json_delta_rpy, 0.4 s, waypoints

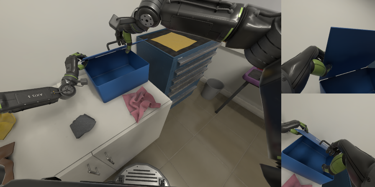R 570 105 353, 24 18 -95, 74 61 30, 39, tips 15 20 124, 21 75 125, 4 74 125, -13 75 121, -27 77 110. L 630 345 243, 93 -20 -32, -37 -31 -87, 0, tips 16 -43 122, 21 -57 124, 4 -57 124, -12 -57 122, -28 -56 109. Base. Head 3 49. Camera 101 6 573, 66 3 -75, 5 -100 0

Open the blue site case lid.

{"right": {"position": {"x": 0.2, "y": 0.2, "z": -0.1}, "thumb": {"thumb_x": 0.2, "thumb_y": 0.1, "thumb_z": 0.0}, "index": {"index_x": 0.0, "index_y": 0.1, "index_z": 0.0}, "middle": {"middle_x": 0.0, "middle_y": 0.1, "middle_z": 0.0}, "ring": {"ring_x": 0.1, "ring_y": -0.3, "ring_z": 0.0}, "little": {"little_x": -0.1, "little_y": -0.6, "little_z": 0.0}}, "left": {"position": {"x": 11.7, "y": 9.8, "z": 21.6}, "rotation": {"roll": -5.8, "pitch": 4.7, "yaw": 0.9}, "thumb": {"thumb_x": 0.9, "thumb_y": -9.1, "thumb_z": -3.6}, "index": {"index_x": -0.4, "index_y": 5.7, "index_z": -1.8}, "middle": {"middle_x": -0.1, "middle_y": 2.7, "middle_z": -1.4}, "ring": {"ring_x": 0.0, "ring_y": 2.9, "ring_z": -1.0}, "little": {"little_x": 0.1, "little_y": 0.0, "little_z": 0.0}}, "head": {"pan": -0.1, "tilt": 0.0}}
